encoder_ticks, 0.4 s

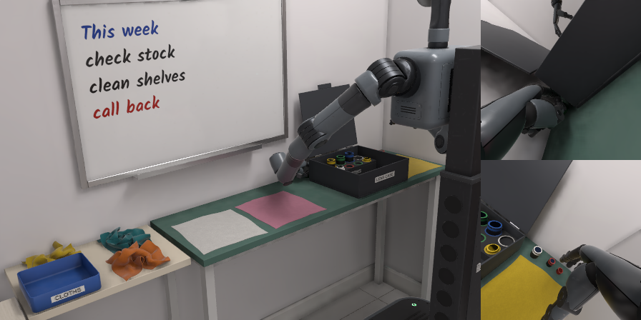R joints -2 -9 22 135 7 -95 -23, 423 -362 196, 0 0 -100, 100 0 0, 96, tips 17 -13 122, 29 106 123, 6 107 125, -18 107 121. L joints 38 37 -75 50 -9 40 42, 600 106 3, 29 -39 -87, -17 88 -44, 0, tips 35 -77 95, 30 -110 120, 6 -40 65, -13 -38 59. Torso joints 718. Base. Camera -890 1463 740, 78 -54 -30, -58 -81 -5
2026,1941,2296,3579,2127,963,1791,96,17,-13,122,29,106,123,6,107,125,-18,107,121,2478,2473,1200,2620,1942,2508,2528,0,35,-77,95,30,-110,120,6,-40,65,-13,-38,59,718,0,0,2048

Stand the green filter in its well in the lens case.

2026,1941,2296,3579,2127,963,1791,96,17,-13,122,29,106,124,6,107,125,-18,107,121,2478,2477,1200,2613,1943,2519,2526,0,35,-77,94,29,-110,120,6,-39,65,-13,-38,59,718,0,0,2048
